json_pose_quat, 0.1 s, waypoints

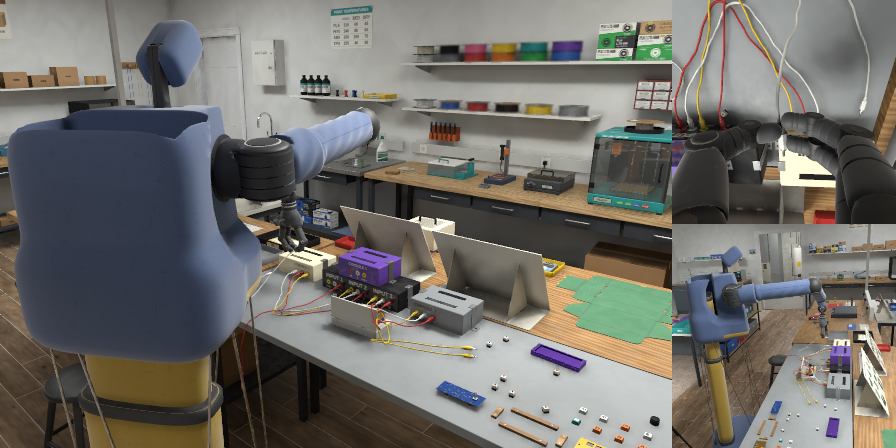R 837 -75 163, 2 -8 -100, 57 82 -5, 1, tips 0 -14 159, 15 6 160, -15 13 160. Base. Camera -1071 -642 890, 93 19 -30, 20 -98 -1
{"arm": {"position": [0.837, -0.075, 0.163], "rotation": [0.020, 0.300, 0.953, -0.035], "gripper": 0.001, "thumb": [0.000, -0.014, 0.159], "index": [0.015, 0.006, 0.160], "middle": [-0.015, 0.013, 0.160]}, "base": [0.000, 0.000, 0.000]}

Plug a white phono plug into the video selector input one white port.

{"arm": {"position": [0.821, -0.103, 0.157], "rotation": [0.015, 0.299, 0.954, -0.030], "gripper": 0.000, "thumb": [0.000, -0.012, 0.157], "index": [0.015, 0.003, 0.158], "middle": [-0.015, 0.011, 0.159]}}
